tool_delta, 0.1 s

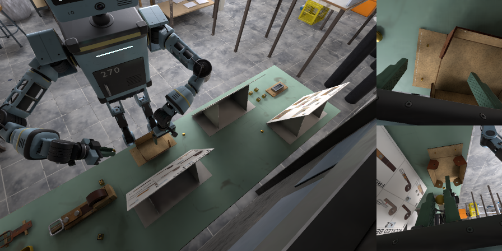R -329 781 364, 55 76 34, -61 9 79, 17. L -110 958 544, -2 100 0, -82 -2 -58, 109. Base. Camera 1795, 3 83 55, 100 -3 0

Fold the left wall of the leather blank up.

R500500500500500500483 L500501520499499500500 B500500500
